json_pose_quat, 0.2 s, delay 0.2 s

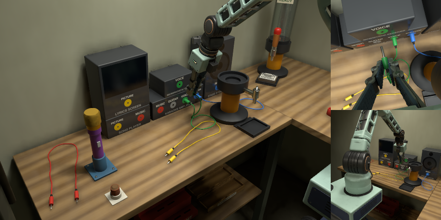R 634 57 140, 34 2 -94, 5 -100 0, 13. Base. Camera -98 719 671, 68 -50 -53, -59 -81 -1
{"arm": {"position": [0.634, 0.057, 0.140], "rotation": [0.006, -0.985, -0.026, -0.172], "gripper": 0.013}, "base": [0.000, 0.000, 0.000]}

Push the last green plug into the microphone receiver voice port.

{"arm": {"position": [0.649, 0.050, 0.141], "rotation": [-0.001, -0.985, -0.003, -0.174], "gripper": 0.000}}
